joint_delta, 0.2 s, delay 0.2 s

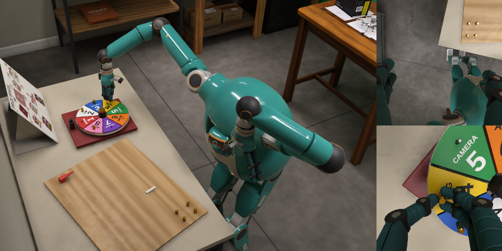R joints 58 122 -76 89 126 -61 -60, 304 -648 77, 2 5 -100, 81 59 4, 1, tips 0 -9 145, 12 10 147, -12 7 146. L joints 158 93 -93 108 -48 115 -35, 330 291 411, 0 0 -100, 0 -100 0, 126, tips 0 75 145, 12 -74 147, -12 -74 147. Torso joints 435. Base. Camera 1069 927 1426, -47 -58 -67, -79 61 3

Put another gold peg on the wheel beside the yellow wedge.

R496493494500500512500499t500505498i500496499m500498499 B500500500
